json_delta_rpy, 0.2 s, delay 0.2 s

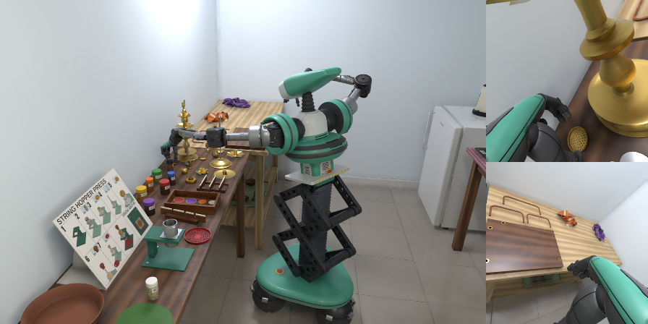R 515 -338 1066, 0 0 -100, 100 0 0, 96, tips 15 -12 123, 21 106 124, 4 106 125, -13 107 122, -28 104 102. L 730 420 818, 3 0 -100, -99 -12 -3, 55, tips 15 -12 125, 23 -82 126, 6 -81 125, -10 -40 66, -21 -39 60. Base. Camera -1210 1427 1748, 72 -57 -41, -62 -78 0

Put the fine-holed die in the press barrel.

{"left": {"position": {"x": 0.4, "y": -0.1, "z": -5.3}, "grip": 0.58}}
